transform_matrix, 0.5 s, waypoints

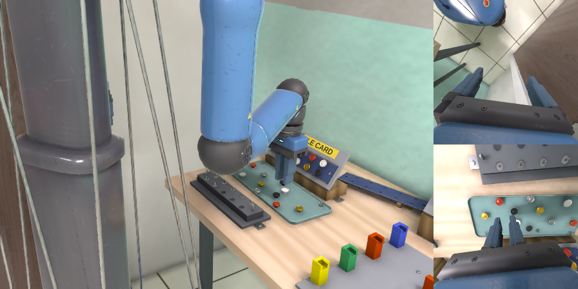R 366 -254 79, 0 1 -100, 48 88 1, 19. L 371 341 137, 0 0 -100, 5 100 0, 94. Base. Camera -652 -490 617, 84 36 -40, 40 -92 2
right matrix: -0.876 0.482 0.000 0.366 0.482 0.876 0.007 -0.254 0.004 0.006 -1.000 0.079; gripper: 0.019
left matrix: -0.999 0.048 0.003 0.371 0.048 0.999 -0.005 0.341 -0.004 -0.005 -1.000 0.137; gripper: 0.094
base: 0.000 0.000 0.000

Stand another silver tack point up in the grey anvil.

right matrix: -0.903 0.430 -0.005 0.390 0.430 0.903 -0.001 -0.345 0.004 -0.003 -1.000 0.059
left matrix: -0.999 0.048 0.003 0.371 0.048 0.999 -0.004 0.341 -0.003 -0.004 -1.000 0.136
